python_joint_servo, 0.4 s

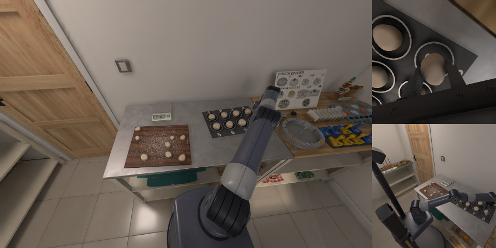R joints 44 79 15 0 81 0, 566 -491 60, 6 -6 -100, -70 -72 1, 42. Torso joints 543. Base. Head -10 48. Camera 19 138 707, 66 -12 -74, -18 -98 0
arm.servo_j([0.768, 1.380, 0.260, -0.007, 1.415, 0.002])
arm.gripper.move(0.042)
torso.move(0.543)
base.move(0.000, 0.000, 0.000)
head.move(-0.176, 0.839)

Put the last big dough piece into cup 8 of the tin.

arm.servo_j([0.767, 1.401, 0.276, -0.007, 1.378, 0.003])
arm.gripper.move(0.040)
